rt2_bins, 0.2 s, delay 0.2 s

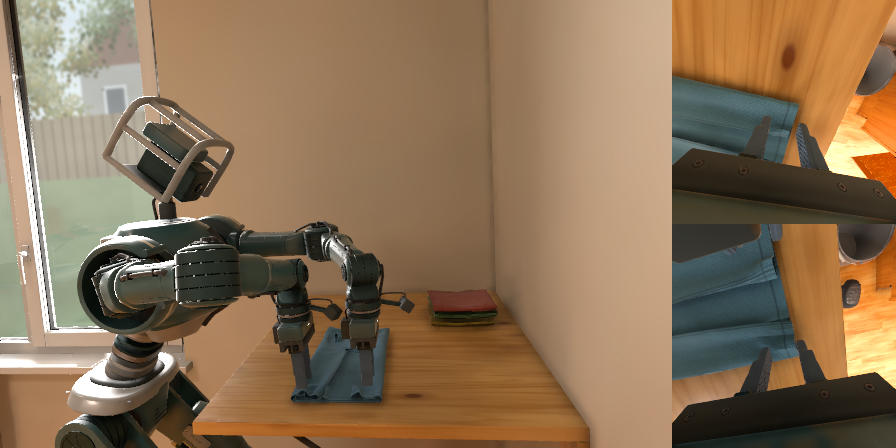R 347 -122 45, 7 0 -100, 0 -100 0, 36. L 475 -120 50, 1 0 -100, 1 -100 0, 36. Base. Camera 577 -1059 451, -15 98 -11, 99 15 -6

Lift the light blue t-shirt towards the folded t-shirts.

0 127 129 125 128 129 126 172 128 131 126 126 128 126 171 128 128 128
